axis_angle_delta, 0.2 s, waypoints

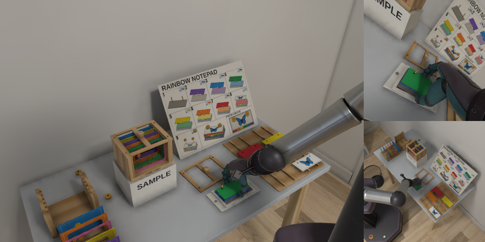R 469 229 31, -1 1 -100, 78 62 0, 55, tips 15 10 125, 24 81 126, 6 81 125, -10 41 61, -21 40 55. Base. Camera -268 314 811, 81 10 -57, 12 -99 -1

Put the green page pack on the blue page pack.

position: 0.0 0.0 -0.1; gripper: 5.2; thumb: 0.1 0.1 0.0; index: 0.0 -0.1 0.0; middle: 0.0 -0.2 0.0; ring: 0.0 0.0 0.0; little: 0.0 0.0 0.0
